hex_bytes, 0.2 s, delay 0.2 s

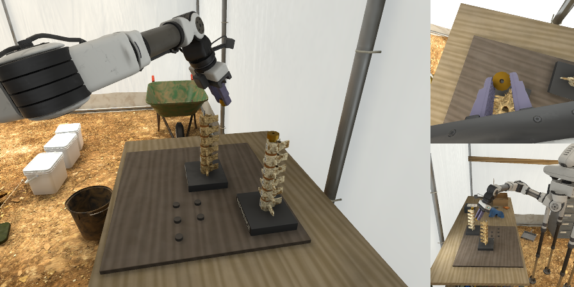R 23 233 756, 40 86 32, 64 -1 -77, 25. Base. Camera 502, 0 45 89, 100 0 0

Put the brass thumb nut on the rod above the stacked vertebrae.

7B17E37C9800800800FFF800800800
